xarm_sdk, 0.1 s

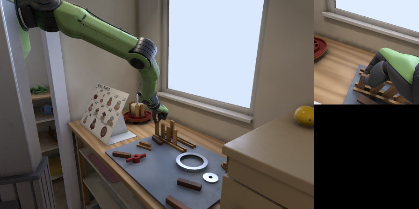R 296 -603 114, 33 10 -94, 36 -93 2, 0, tips 15 36 124, 17 56 125, 6 44 65, -10 41 57. Camera -752 -341 529, 93 -23 -28, -24 -97 0
arm.set_servo_cartesian([296.0, -603.2, 113.6, 178.5, -20.0, 21.6])
arm.set_gripper_position(0)
arm.move_thumb(15.4, 35.8, 124.2)
arm.move_index(16.6, 55.8, 125.4)
arm.move_middle(6.5, 43.8, 65.5)
arm.move_ring(-9.9, 41.3, 57.4)

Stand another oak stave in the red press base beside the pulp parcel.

arm.set_servo_cartesian([297.7, -607.7, 141.2, 178.8, -18.7, 19.5])
arm.move_thumb(16.4, 46.7, 121.1)
arm.move_index(18.3, 44.3, 121.5)
arm.move_middle(6.5, 43.8, 63.5)
arm.move_ring(-9.9, 41.5, 57.0)
